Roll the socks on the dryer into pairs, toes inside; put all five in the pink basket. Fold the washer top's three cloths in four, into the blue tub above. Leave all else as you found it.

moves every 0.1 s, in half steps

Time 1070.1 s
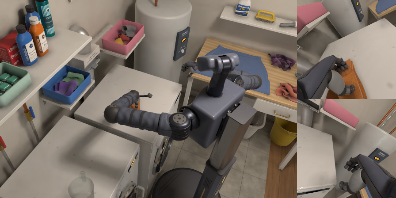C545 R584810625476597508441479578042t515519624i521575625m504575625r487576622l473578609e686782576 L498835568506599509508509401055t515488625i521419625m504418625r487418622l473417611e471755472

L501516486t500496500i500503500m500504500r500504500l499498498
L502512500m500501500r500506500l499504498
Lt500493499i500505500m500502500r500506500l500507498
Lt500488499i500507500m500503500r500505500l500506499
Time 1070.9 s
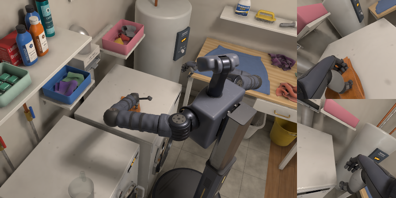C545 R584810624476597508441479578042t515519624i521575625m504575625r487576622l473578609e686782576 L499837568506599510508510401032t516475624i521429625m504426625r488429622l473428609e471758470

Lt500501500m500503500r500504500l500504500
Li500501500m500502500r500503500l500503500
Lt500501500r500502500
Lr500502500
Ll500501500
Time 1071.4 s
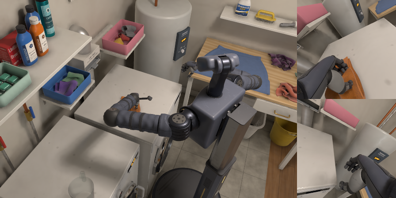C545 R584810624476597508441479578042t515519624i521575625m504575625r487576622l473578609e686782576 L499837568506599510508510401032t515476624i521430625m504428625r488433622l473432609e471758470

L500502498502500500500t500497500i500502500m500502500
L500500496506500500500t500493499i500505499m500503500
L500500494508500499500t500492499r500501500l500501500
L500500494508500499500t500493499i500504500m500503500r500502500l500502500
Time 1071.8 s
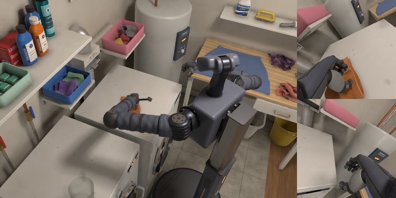C545 R584810624476597508441479578042t515519624i521575625m504575625r487576622l473578609e686782576 L499837567506599514508513401024t515471623i521434624m504431625r488434622l472432609e471760467

L500500494506500502500t500495499i500503500m500503500r500503500
L502500494506500502500t500496500i500503500r500503500l500503500
L502500494506500500500t500496499i500503499m500503499r500503500l500503500
L499502492508500499500t500496499i500503499r500503500l500503500
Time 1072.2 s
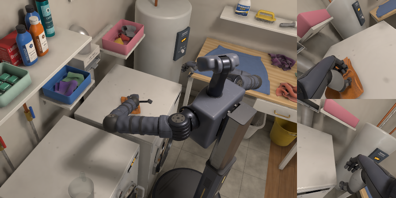C545 R584810624476597508441479578042t515519624i521575625m504575625r487576622l473578609e686782576 L499837566506598519508518402016t516466623i521437625m504434625r487437622l472436609e470764463

L499502492510500501500i500504499m500503499r500503500l500502500
L501502492510500501500m500502500
L501500492510500501500l500501500
L501500492510500499500t500498500r500501500
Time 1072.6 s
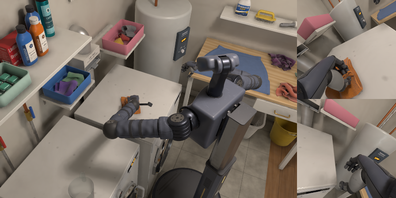C545 R584810624476597508441479578042t515519624i521575625m504575625r487576622l473578609e686782576 L499837564505596526507526404011t516464622i521440624m504436624r487439622l472438609e471769458

L500502494508500499500m500501500l500501500
Li499502500r500502500l500501500
Lm500502500l500501500
Lt500498500l500501500
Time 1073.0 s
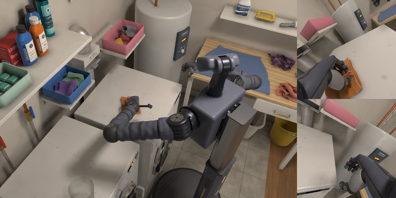C545 R584810624476597508441479578042t515519624i521575625m504575625r487576622l473578609e686782576 L499837564505595529507529405009t516463622i520440624m504437624r487441622l472439609e471771455

Li500502500l500501500
Li500503500m500502500r500502499l500502500
Lt500497500
L500500500t500497499i500504499m500502500r500502500l500502500
Lt500496499m500502500r500502500
Li500504499m500503500r500502500l500502500
hold
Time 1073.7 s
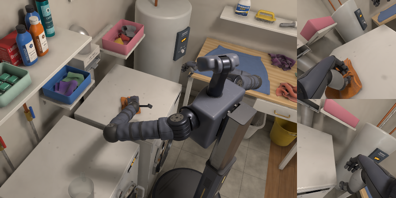C545 R584810624476597508441479578042t515519624i521575625m504575625r487576622l473578609e686782576 L499837564505595529507529405006t516462623i521441625m504440625r487443622l472443609e471771455

Lt500496499i500504499r500502500
Li500505499
Lt500495499
Lm500502499l501501500
Lm500503499r500502500
Lt500495499
Li500506498l500501500
Lt500494498r500502499
Lm501503499l500501500
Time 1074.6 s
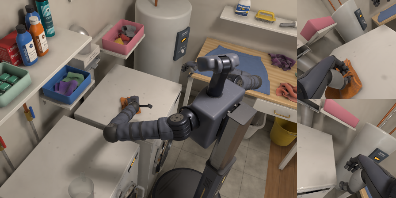C545 R584810624476597508441479578042t515519624i521575625m504575625r487576622l473578609e686782576 L499837564505595529507529405005t516462623i521442625m504441625r487446622l473444609e471771455

hold
hold
hold
L498484502504498502500
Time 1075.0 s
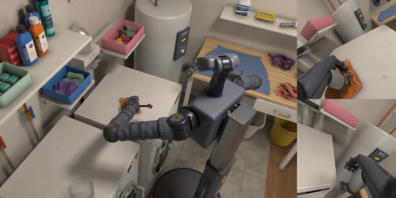C545 R584810624476597508441479578042t515519624i521575625m504575625r487576622l473578609e686782576 L499837564505595530507529405004t516461623i521442625m504442625r487446622l473445609e471771455

L498466506508498503500
L495466518512496503500
L495476534514494503500e507516512
L495490544512494501500
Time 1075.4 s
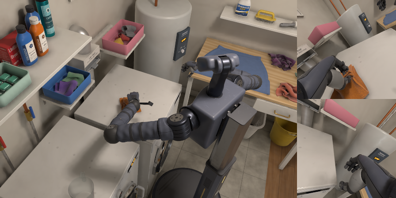C545 R584810624476597508441479578042t515519624i521575625m504575625r487576622l473578609e686781576 L498830570501592538510538408004t516461623i521442625m504442625r487447621l473445609e472773455

L496502550512498501500
L495512546512500501500
L497514538510500501500
L497510520
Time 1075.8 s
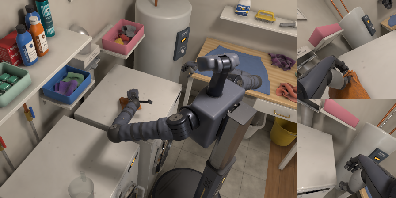C545 R584810624476597508441479578042t515519624i521575625m504575625r487576622l473578609e686781576 L497832579501589545510545411004t516461623i521442625m504442625r487447621l473445609e475780461

Lt500495499
hold
hold
L500500500l500501500
L500502502502500500500i499506498
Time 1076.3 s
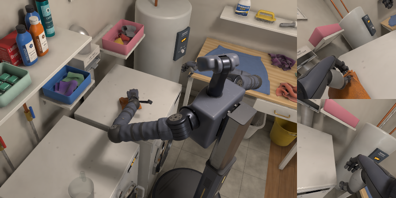C545 R584810624476597508441479578042t515519624i521575625m504575625r487576622l473578609e686781576 L496833579500589545510545411004t516461623i521442625m504442625r487447621l473445609e476781461

L499510510504500500500
L497514514504500502500
L497508512504500502500t500498499i500504499m500501499r500498500l500497500
L497502510506500500500t500506501i500497500m500496500r500491500l499491500
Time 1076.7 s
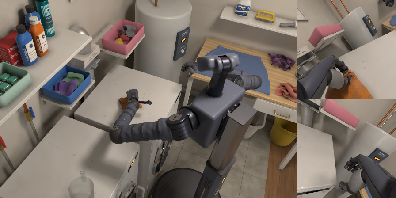C545 R584810624476597508441479578042t515519624i521575625m504575625r487576622l473578609e686781576 L496835582500588548510548413005t516461623i521442625m504441625r487446621l473444609e478784462

L499498508506500500500t499512501i500492500m500492500r501492500l500490500
L499494508t499510501i500494500m500494500r500491500l499491500
L499492508t500513501i500489500m500491500r500490500l500488500
L499492508t500506501i500496500m500496500r500493500l500493500
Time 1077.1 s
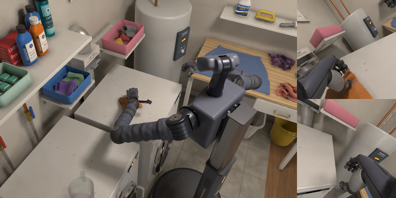C545 R584810624476597508441479578042t515519624i521575625m504575625r487576622l473578609e686781576 L496833584500587550510550414027t515474624i521432625m504432625r487433621l472430609e478785463

L498488506t500511500i500490500m500490500r500489500l501488500
L498476502498500500500t500504500i500497500m500497500r500495500l501496500
L497456492488500499500t500510500i500490500m500490500r500489500l501492500
L494448478476500498500t500503500i500497500m500497500r500496500l500497500
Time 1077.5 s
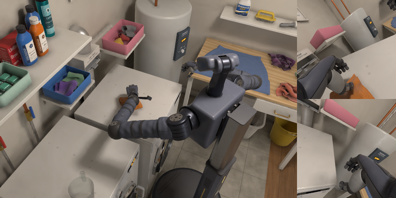C545 R584810624476597508441479578042t515519624i521575625m504575625r487576622l473578609e686781576 L495826583500590545510544411044t515483625i521424626m504423625r487423621l473422609e475778465

L489468461470498498500t500507500i500492500m500492500r500492500l500492500
L486492443468494496500t500503500i500497500m500497500r500497500l500496500e476410496
L485502427468492496500t500506500i500494500m500495500r500495500l500496500
L484504423470492498500m500497500r500497500l500497500
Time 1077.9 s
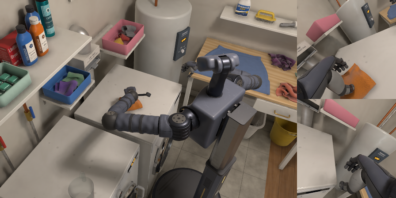C545 R584810624476597508441479578042t515519624i521575625m504575625r487576622l473578609e686782576 L492825569501598522515522404055t515488625i521418626m504418625r487418621l473416609e469758464

L487504435474494498500t500504500i500496500m500496500r500496500l500496500
L491502455482496497500
L494500478490498499500
hold
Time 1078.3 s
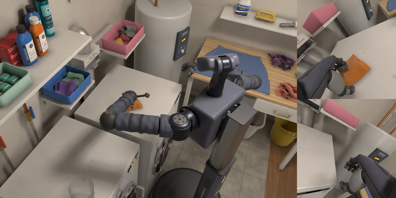C545 R584810624476597508441479578042t515519624i521575625m504575625r487576622l473578609e686782576 L490825560502599511518510402061t515491625i521415626m504415625r487415621l473412609e468752460

hold
hold
L511518509504492502500
L519536517508482501500
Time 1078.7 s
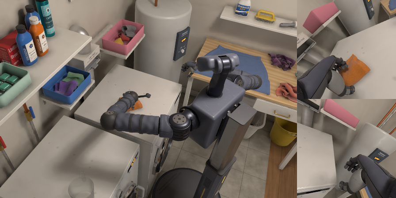C545 R584810624476597508441479578042t515519624i521575625m504575625r487576622l473578609e686782576 L492828562501599513522512403061t515491625i521415626m504415625r487415621l473412609e468754461

L523546518510478501500e511560517
L519548519508482503500e516560521
L513544511504490502500e513546515
L504536504
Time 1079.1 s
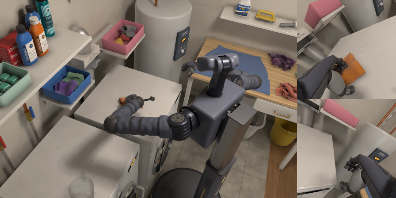C545 R584810624476597508441479578042t515519624i521575625m504575625r487576622l473578609e686782576 L495837565498599517533517407061t515491625i521415626m504415625r487415621l473412609e471766465

L500522498
L500508498t500497500i500504500m500504500r500504500l500504500
L498506502500500500500t501496500i500502500m500501500r500506500l500506500
L498506504502500502500t500497500i500503500m500503500r500503500l500502500
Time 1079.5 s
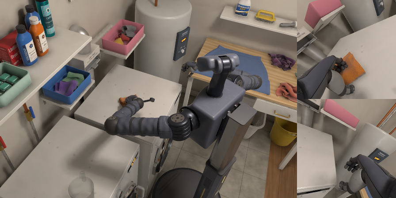C545 R585810624476597508441479578042t515519624i521575625m504575625r487576622l473578609e686782576 L495839566497598519533519407056t515488625i521417625m504417625r487418621l473417609e472768465

L498506504504500502500t500496500i500505500m500505500r500504500l500503500
L496506504t500496500i500505500r500505500l500504500
L496506506504500502500t500496500i500505500m500504501r500505500l500504500
L496506506504500502500t500496500i500505500m500504500r500505500l500504500
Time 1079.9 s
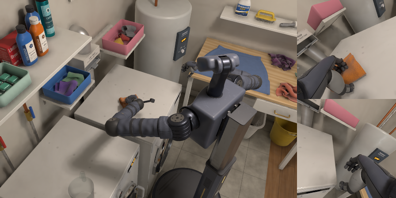C545 R585810624476597508441479578042t515519624i521575625m504575625r487576622l473578609e686782576 L494839567495597523532523408046t515484625i521423625m504423625r487423622l473421609e472770464

L496504506504500500500t500496500i500505500m500504500r500505500l500504500
L496504506502500500500t500492500i500505500m500504500r500505500l500507500
L496504506502500502500t500496500i500504500m500504501r500505500l500504500
L496504506t500492500i500504500m500507501r500505500l500504500
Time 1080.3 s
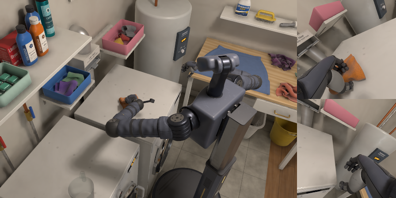C545 R585810624476597508441479578042t515519624i521575625m504575625r487576622l473578609e686782576 L494839568495596526532526409034t515478625i521429625m504429625r487429621l473427609e473772464

L496504506t500495500i500504501m500504501r500505500l500504500
L496502506i500507500m500504500r500505500l500504500
L496502506496500498500t500495500i500504500m500505500r500505500l500505500
L496504506t500494500i500505500r500505500l500505500
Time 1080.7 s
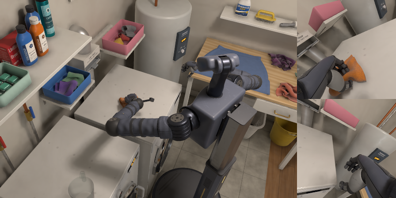C545 R585810624476597508441479578042t515519624i521575625m504575625r487576622l473578609e686782576 L493838570495597525532525409023t515473625i521435625m504435625r487435622l472432610e473771465

L498504504m500504500l500505500
Lt500494499i500502500m500501500r500505500l500506500
Lt501489497i500505499m500503500r500506500l500506500
Lt501486496i500507498m500504499
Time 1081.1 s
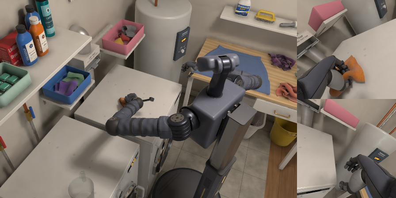C545 R585810624476597508441479578042t515519624i521575625m504575625r487576622l473578609e686782576 L493838570495597525532525409016t515468624i521437625m504437625r487441622l472439610e473771466

hold
L500506498
Ll500501500
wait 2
L500492498502500502500i500507498
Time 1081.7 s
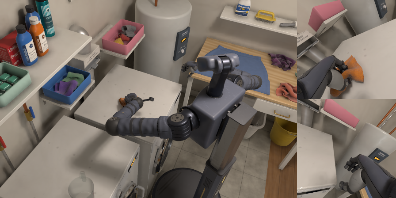C545 R585810624476597508441479578042t515519624i521575625m504575625r487576622l473578609e686782576 L493837570495597525532525409012t515465623i521438625m504437625r487442622l472441610e473771466

L500476500508500503500
L498468502512500503500e495496484
L498468502512500503500m500503499r500502499
L498478500t500493498
